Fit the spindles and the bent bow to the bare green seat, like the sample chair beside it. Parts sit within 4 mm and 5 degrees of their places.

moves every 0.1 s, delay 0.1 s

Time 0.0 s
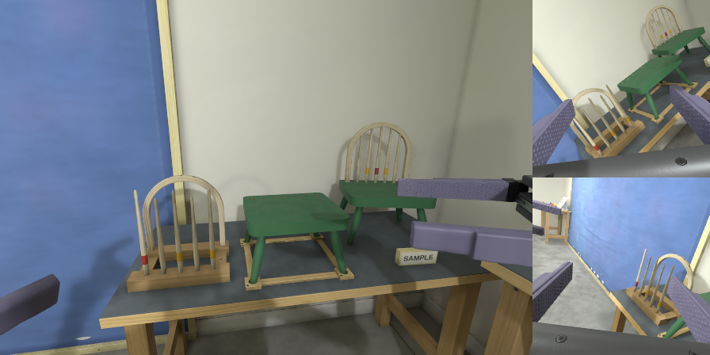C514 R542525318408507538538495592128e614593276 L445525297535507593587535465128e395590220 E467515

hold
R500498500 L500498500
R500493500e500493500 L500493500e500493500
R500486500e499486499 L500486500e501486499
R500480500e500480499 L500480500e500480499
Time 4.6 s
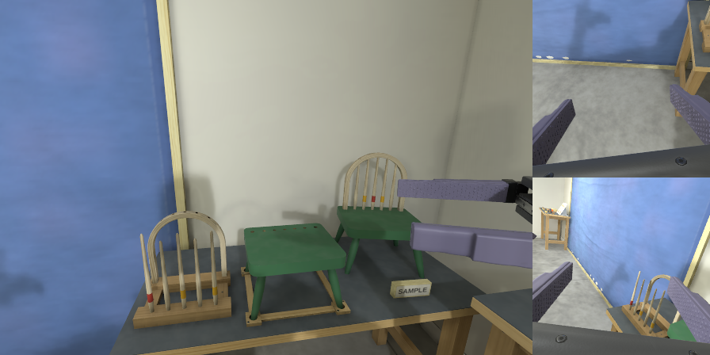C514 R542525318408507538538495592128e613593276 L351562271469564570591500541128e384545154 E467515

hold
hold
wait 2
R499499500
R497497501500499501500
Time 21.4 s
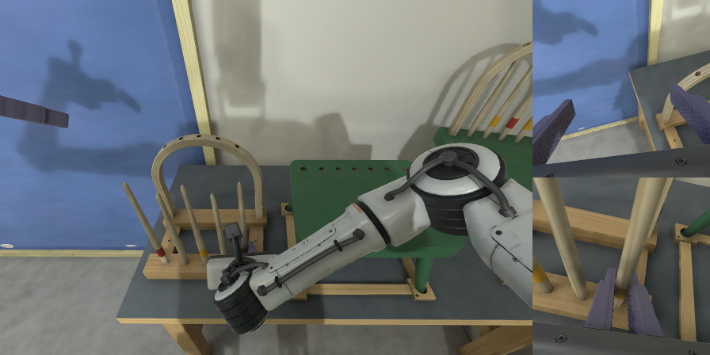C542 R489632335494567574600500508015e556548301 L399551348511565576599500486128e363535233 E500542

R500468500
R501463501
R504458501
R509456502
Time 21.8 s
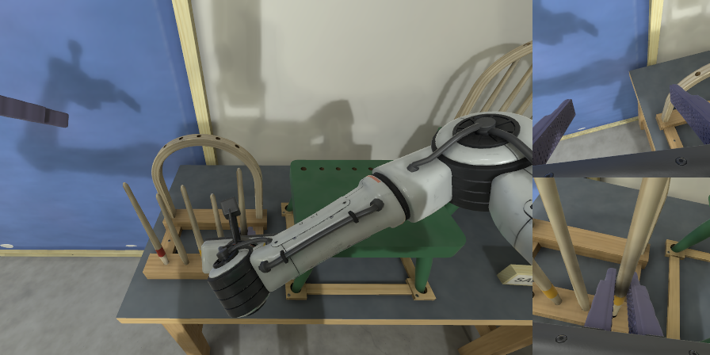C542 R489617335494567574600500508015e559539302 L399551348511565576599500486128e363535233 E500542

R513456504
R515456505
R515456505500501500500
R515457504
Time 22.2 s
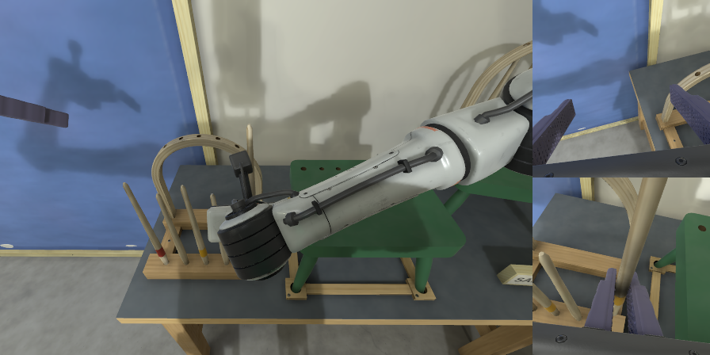C542 R495595337494567574600500508014e568527301 L399551348511565576599500486128e363535233 E500542

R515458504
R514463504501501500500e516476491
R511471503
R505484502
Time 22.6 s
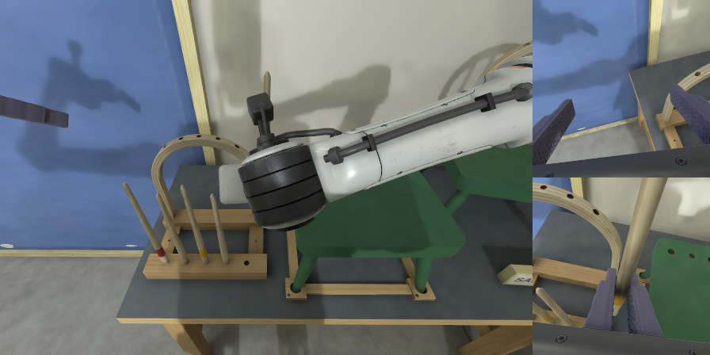C542 R501579338494567574600501507014e577516298 L399551348511565576599500486128e363535233 E500542

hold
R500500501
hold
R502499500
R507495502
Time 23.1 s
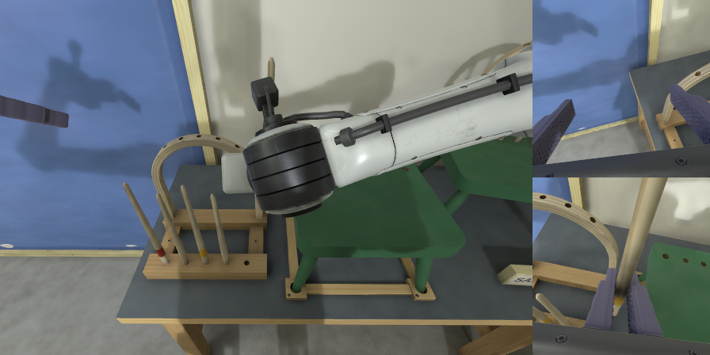C542 R502575339495567574600500507014e578513297 L399551348511565576599500486128e363535233 E500542

R515490505500501500500
R529492509
R540496512500501500500
R547498515500502500500
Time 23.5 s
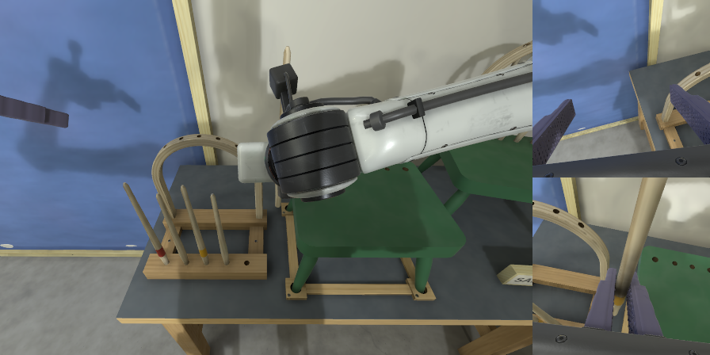C542 R507572340495566575600500506014e586512294 L399551348511565576599500486128e363535233 E500542

R548499515
R547499515500502499500
R548498515
R548498515500502500500
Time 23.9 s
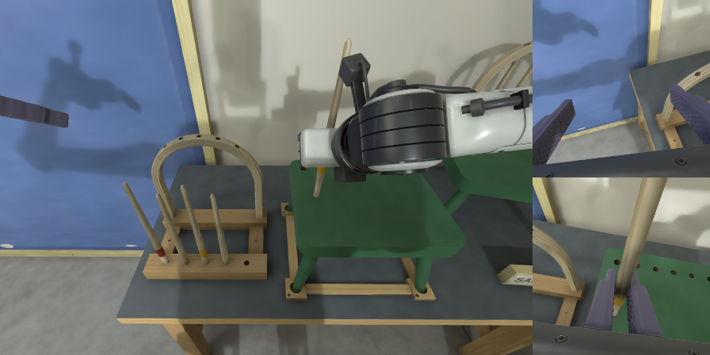C542 R530572347497567575600500504014e605515285 L399551348511565576599500486128e363535233 E500542

R548498515500502500500e533506471
R548498516501502500500
R546498517501502500500
R539501522
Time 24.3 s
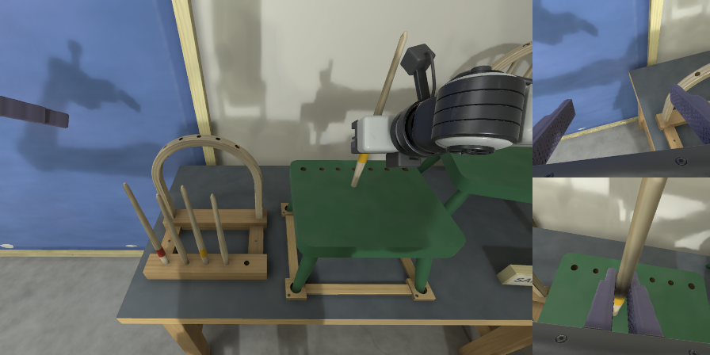C542 R551571354499566575600500501014e620519272 L399551348511565576599500486128e363535233 E500542

R531504528500501499500
R520506532
R511506533500501500500
R504506529
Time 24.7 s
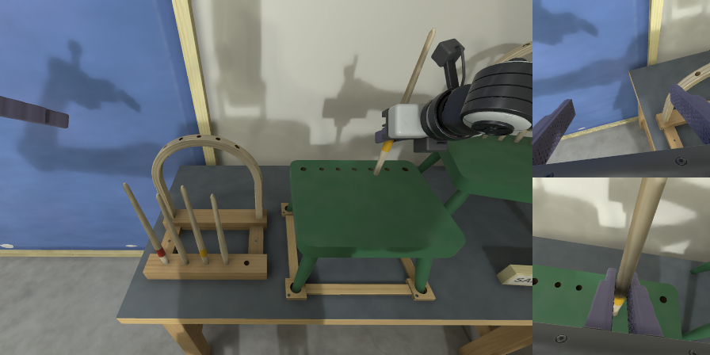C542 R565572366500566575600500500014e624522268 L399551348511565576599500486128e363535233 E500542

R501504522
R500502511
hold
hold
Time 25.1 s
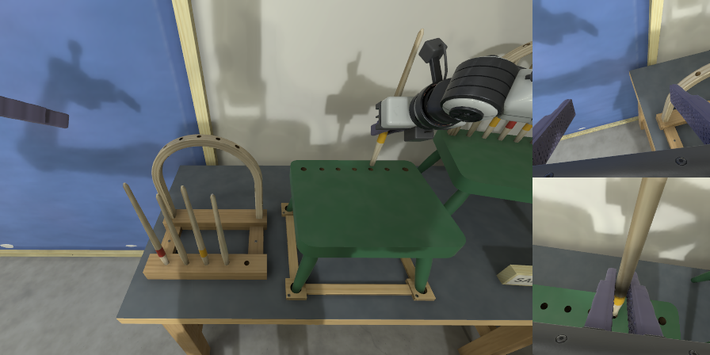C542 R567574376501566575600500499014e620523273 L399551348511565576599500486128e363535233 E500542

hold
R500504499500500500504
R501509499e501500499
R501510499
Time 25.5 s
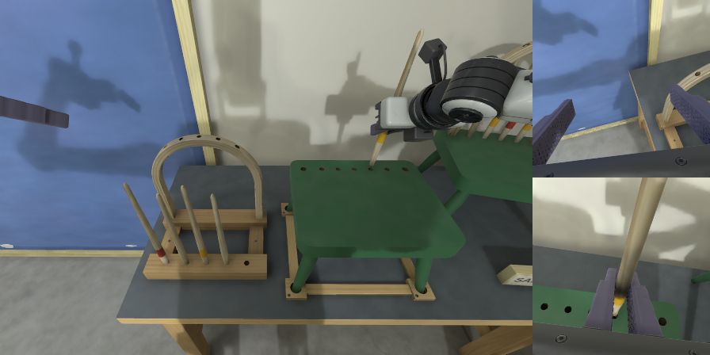C542 R567574375501566575600500499014e620523273 L399551348511565576599500486128e363535233 E500542

R500509500
R500512500
R500515500
R500515500
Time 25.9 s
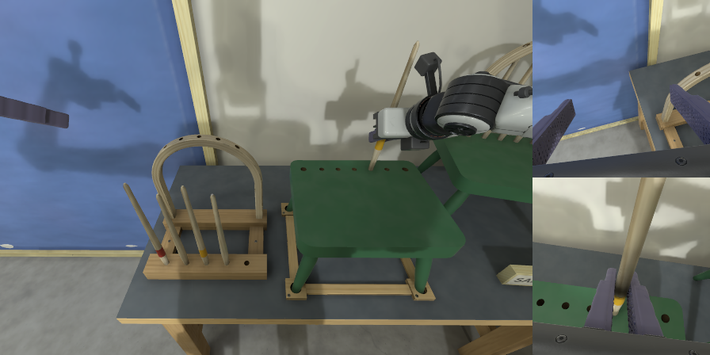C542 R567580375501566575600500499015e620525273 L399551348511565576599500486128e363535233 E500542

R500514500
R500508500
R500502500
hold
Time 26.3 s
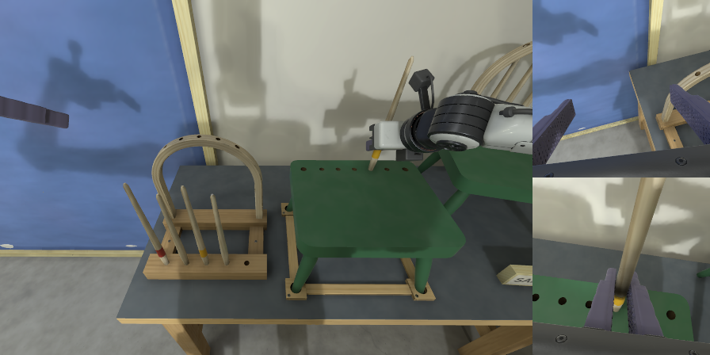C542 R567585375501566575600500499015e620527274 L399551348511565576599500486128e363535233 E500542

hold
R500501500500500500510
hold
hold
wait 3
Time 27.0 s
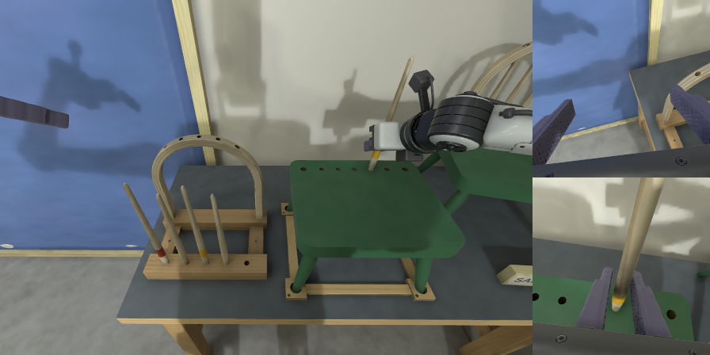C542 R567586375501566575600500499025e620527274 L399551348511565576599500486128e363535233 E500542

R500496495
R500490487
R500484479
R499478471
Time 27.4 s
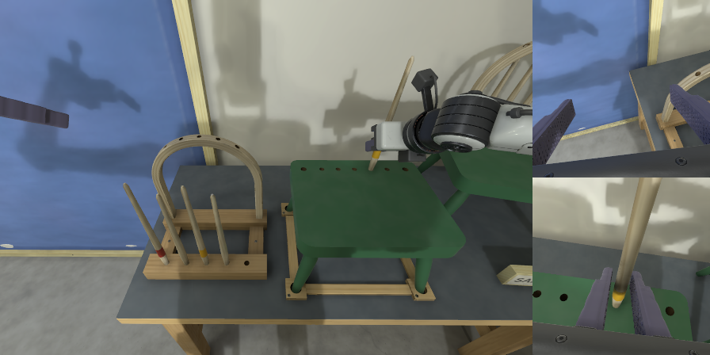C542 R567584372501566575600500499025e622526272 L399551348511565576599500486128e363535233 E500542

R493479467500499500511
R483483466
R471491469499499500500e495490504
R460500475499498500500e486490517
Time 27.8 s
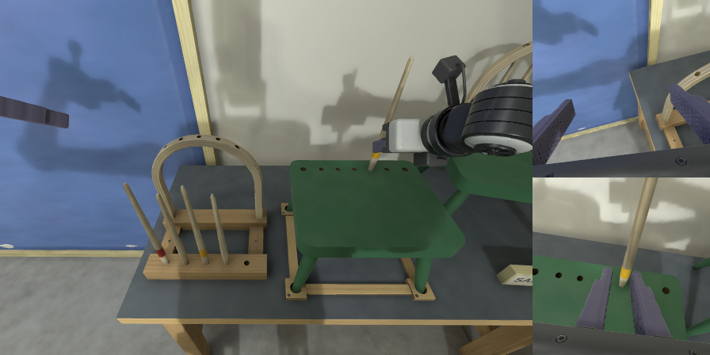C542 R563575359500566575600500500025e626524266 L399551348511565576599500486128e363535233 E500542

R454506478500497500500e479492525
R452507479
R453507479500498500500
R452507479500497500500
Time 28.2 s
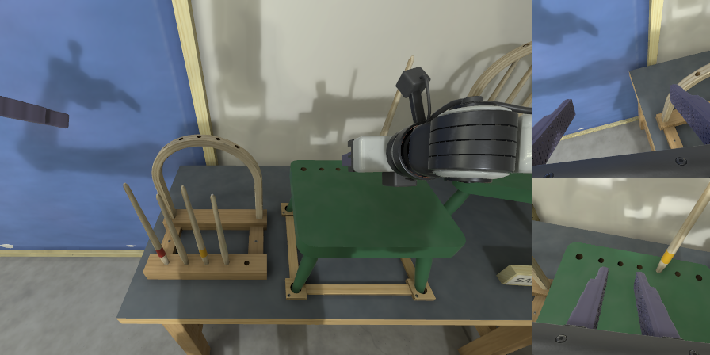C542 R544576348497566575600500503036e617520276 L399551348511565576599500486128e363535233 E500542

R452507479500497500500
R453507479500497500500
R453507479500497500500
R453507479500497500500e452496522
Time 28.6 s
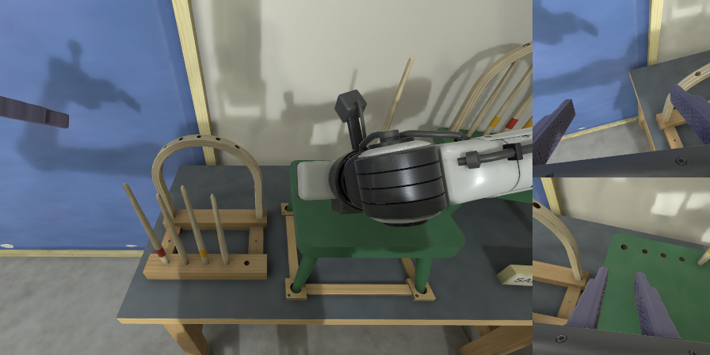C542 R523579339495566575600500507036e600519289 L399551348511565576599500486128e363535233 E500542

R453508479e450498520
R453509480500497500500
R454514480500497501500
R457520481500497501500
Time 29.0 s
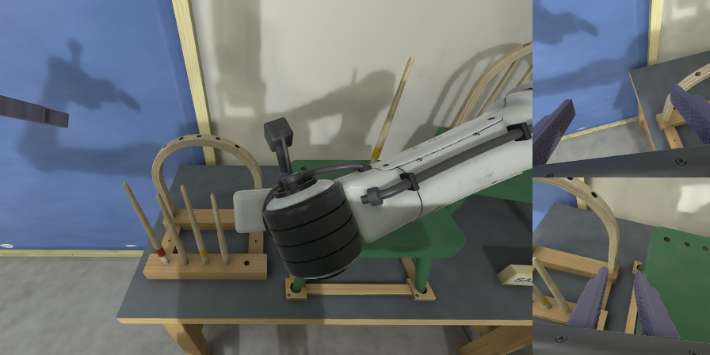C542 R502582329492566575599499511036e578519298 L399551348511565576599500486128e363535233 E500542

R461528484500497500500
R467536486500497500500
R474542490500497500500
R482546493500497501500
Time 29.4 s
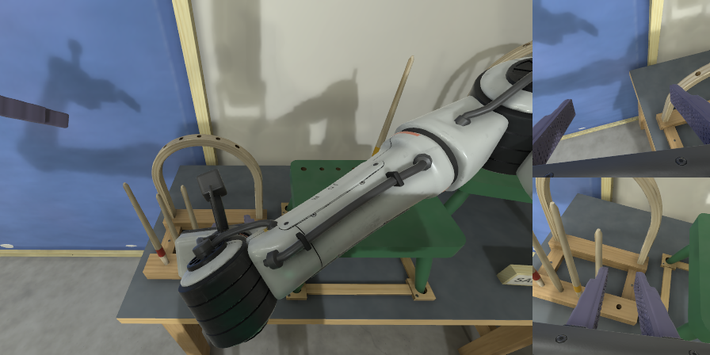C542 R486592323489565575599500515036e557527302 L399551348511565576599500486128e363535233 E500542

R488548496500497501500
R492549498500497500500
R496544499
R498534500499498500500
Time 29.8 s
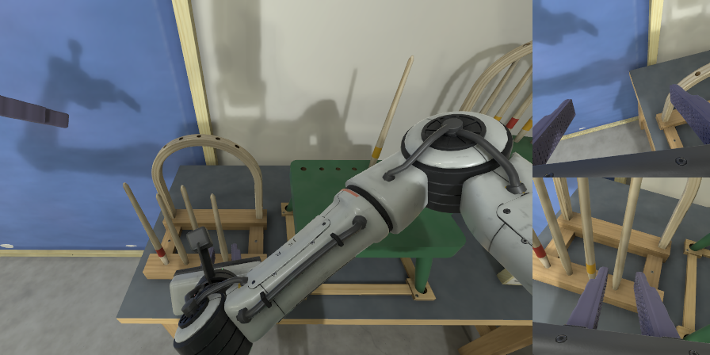C542 R479616320486565575598500519036e549541301 L399551348511565576599500486128e363535233 E500542

R499521500
R499508499
hold
hold
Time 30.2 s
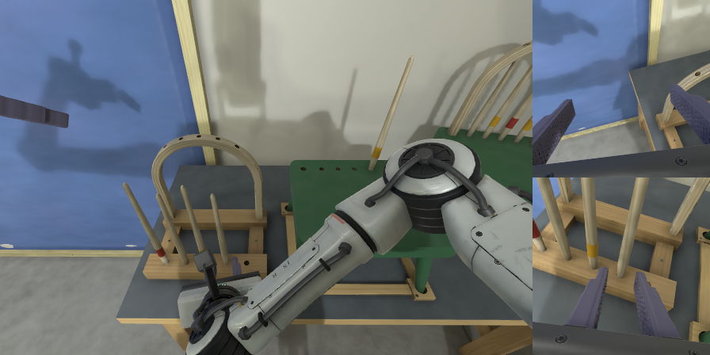C542 R478626320485566574598500520036e547547300 L399551348511565576599500486128e363535233 E500542

hold
R499505511
R497510521
R496513525
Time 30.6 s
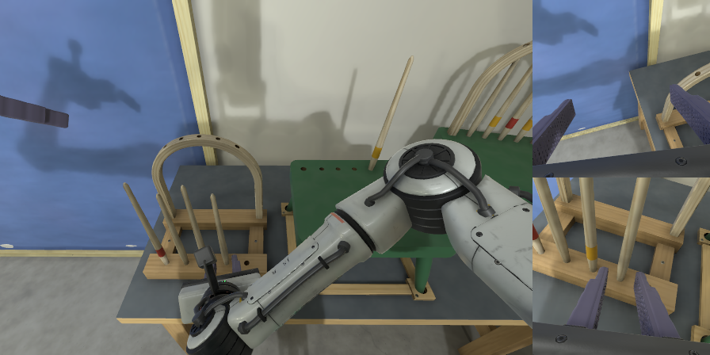C542 R478628323485566574598500520036e548547300 L399551348511565576599500486128e363535233 E500542

R495512526
R496511523
R497509517
R499505509
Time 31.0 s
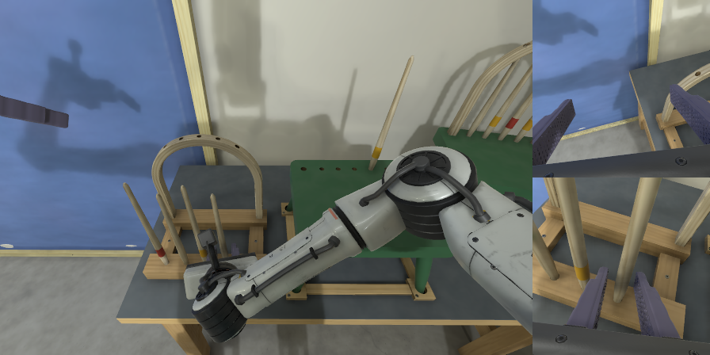C542 R476633334485566574598500520036e548549300 L399551348511565576599500486128e363535233 E500542

hold
hold
R500499500500500500464
hold
hold
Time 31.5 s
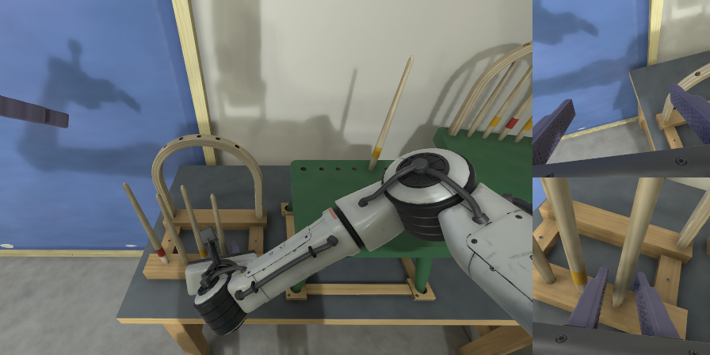C542 R475633335485566574598500520036e548550300 L399551348511565576599500486128e363535233 E500542

hold
hold
hold
hold
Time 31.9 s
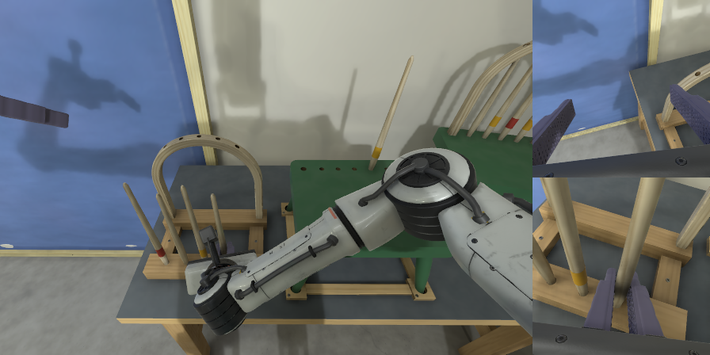C542 R475633335485566574598500520015e548549300 L399551348511565576599500486128e363535233 E500542

hold
R500489500
R500476499e503482503
R500469499e503478503
R501465500e506476503
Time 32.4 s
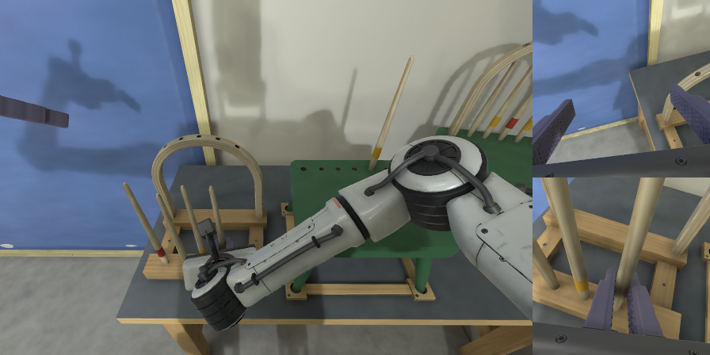C542 R475626335485566574598500521015e549546301 L399551348511565576599500486128e363535233 E500542

R505460501e511473503
R511455502500501500500e517470502
R519455503e524470501
R525458504500502500500e529470499
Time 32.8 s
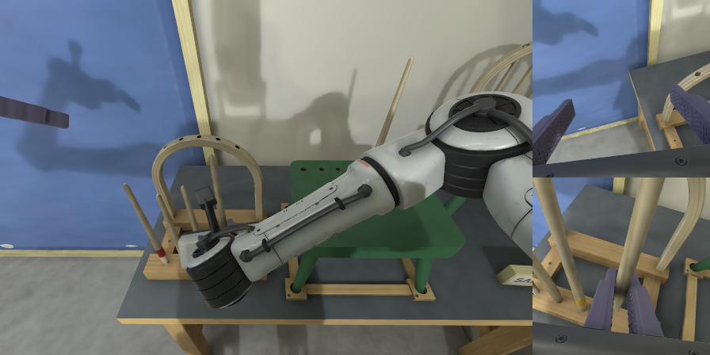C542 R478611335485566574598500520015e554534302 L399551348511565576599500486128e363535233 E500542

R528459505501503500500
R529459505
R529458505500502500500
R529460504499503500500
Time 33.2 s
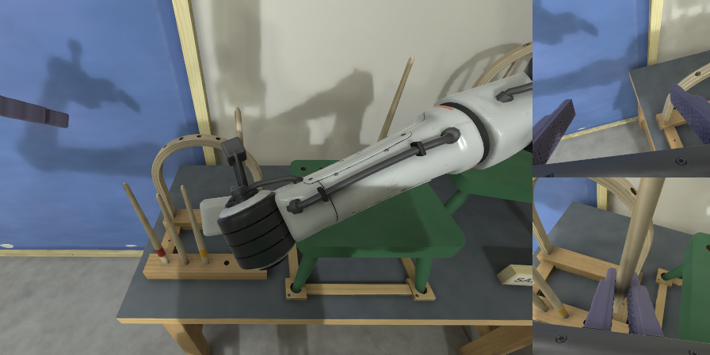C542 R492589337487565575598500517015e568521300 L399551348511565576599500486128e363535233 E500542

R525465504
R520473503500502499500
R511485502
R503495501
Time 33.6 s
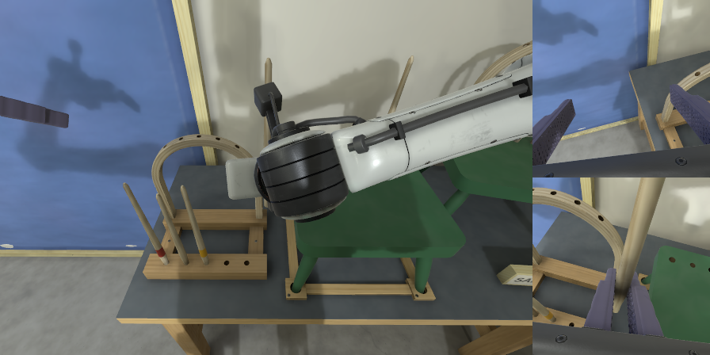C542 R501575339489566574599500514015e580512296 L399551348511565576599500486128e363535233 E500542

hold
hold
R515501504
R531501508500501500500
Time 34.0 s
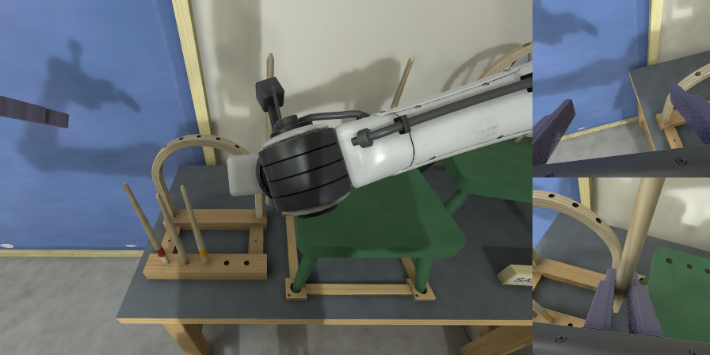C542 R502575339490566575599500514015e581511295 L399551348511565576599500486128e363535233 E500542

R543501511500502501500
R548501513500503500500
R551501514500504499500e543502477
R552501513500504499500
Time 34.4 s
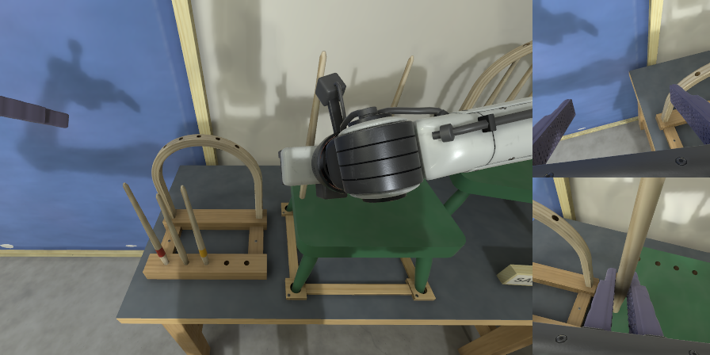C542 R522575344492566575599500511015e598513289 L399551348511565576599500486128e363535233 E500542

R552501513500503500500
R551501513500503500500
R551501514500503500500
R551501514500503499500
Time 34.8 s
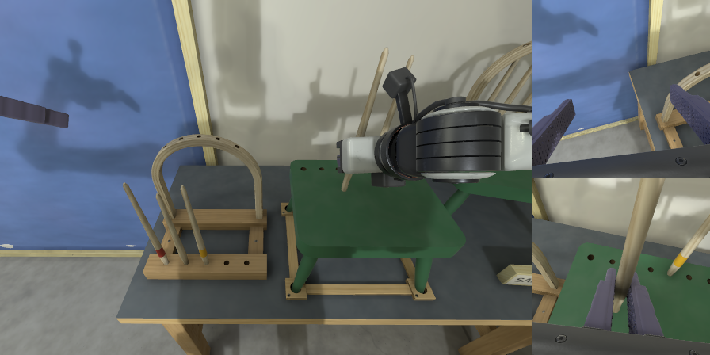C542 R545576350495566575600500506015e616517276 L399551348511565576599500486128e363535233 E500542

R552501514500504499500
R551501515500504500500e521507471
R545503520500503500500
R537505527500503500500
